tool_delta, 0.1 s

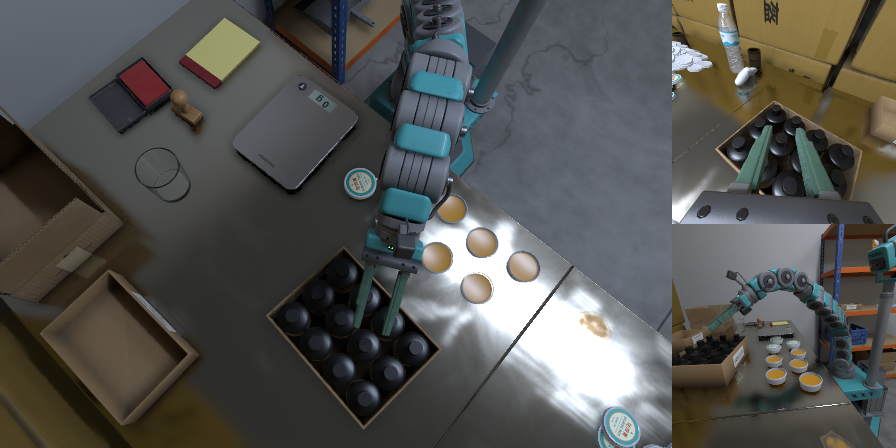R 59 703 68, -22 55 -81, -97 0 25, 34. Camera 1653, 0 95 30, 100 -1 0

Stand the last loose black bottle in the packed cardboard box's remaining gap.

R498500471500500500540
